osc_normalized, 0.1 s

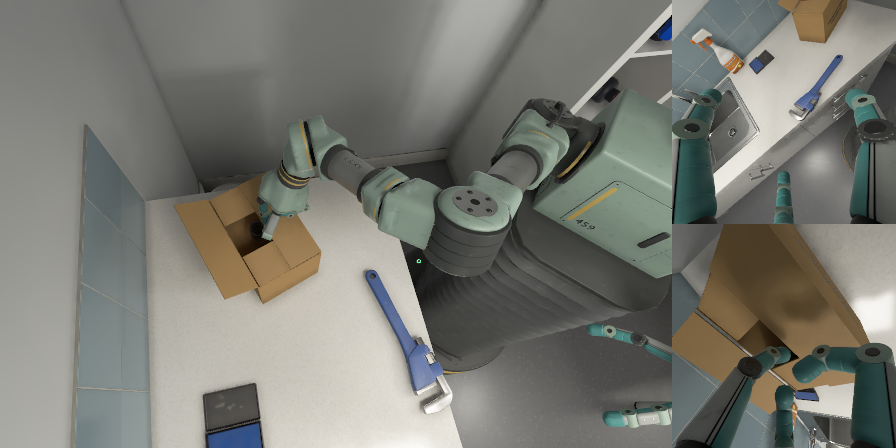R 414 -577 171, 31 -19 -93, 17 98 -14, 9, tips 0 0 146, 16 9 109, -16 10 108. L 403 38 338, 38 -66 -65, -87 -49 0, 142, tips 0 82 147, 71 -41 147, -71 -41 147. Camera 664 -339 909, -40 -15 -91, -54 84 10

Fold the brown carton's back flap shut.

[0.105, -0.047, 0.038, -0.005, -0.013, 0.057, 0.87, 0.000, 0.000, 0.000, 0.000, 0.000, 0.000, 0.000, 0.000, 0.000, 0.000, 0.000, 0.000, 0.000, 0.000, 0.000, -1.00, 0.000, 0.000, 0.000, 0.000, 0.000, 0.000, 0.000, 0.000, 0.000]
